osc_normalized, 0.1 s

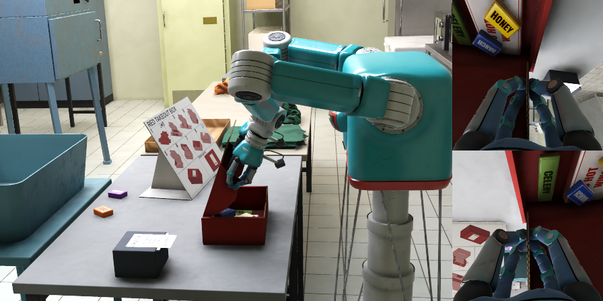R 434 -123 170, 45 2 -89, 67 65 35, 1, tips 0 -7 122, 8 0 123, 0 8 123, -7 0 123. L 423 100 171, 47 3 -88, -72 59 -36, 1, tips 0 7 122, 7 0 123, 0 -7 122, -8 0 122. Base. Camera 198 1634 714, 15 -95 -28, -99 -14 -4

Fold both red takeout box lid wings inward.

[-0.023, -0.006, -0.031, 0.001, -0.067, 0.002, 1.00, 0.000, 0.000, 0.000, 0.000, 0.000, 0.000, 0.000, 0.004, 0.010, 0.000, 0.000, 0.000, -0.026, 0.004, -0.032, -0.007, -0.054, 0.011, 1.00, 0.000, 0.000, 0.000, 0.000, 0.000, 0.000, 0.000, 0.000, 0.000, 0.000, 0.000, 0.000, 0.000, 0.000, 0.000]
